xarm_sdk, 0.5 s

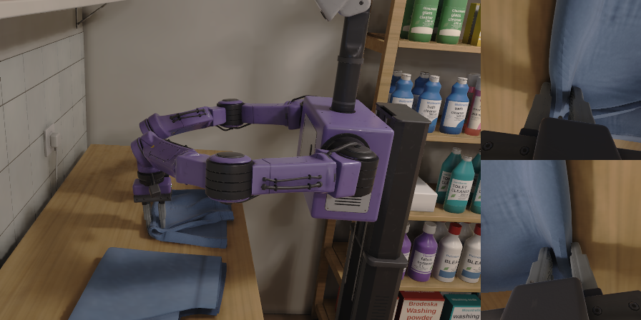R 535 -94 894, -10 -1 -99, 99 6 -10, 26. L 524 79 892, -10 -1 -99, -99 -6 10, 26. Base. Camera 362 1209 1492, -4 -94 -34, -100 2 8
right.set_servo_cartesian([535.0, -94.0, 894.1, -174.1, 0.1, 93.5])
right.set_gripper_position(239)
left.set_servo_cartesian([523.9, 79.5, 891.8, 174.2, -0.2, -86.3])
left.set_gripper_position(238)
base.move(0.0, 0.0, 0.0)

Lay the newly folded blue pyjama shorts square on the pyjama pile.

right.set_servo_cartesian([529.4, -93.7, 893.0, -174.1, 0.1, 93.5])
right.set_gripper_position(179)
left.set_servo_cartesian([518.5, 79.2, 889.9, 174.1, 0.2, -86.4])
left.set_gripper_position(161)
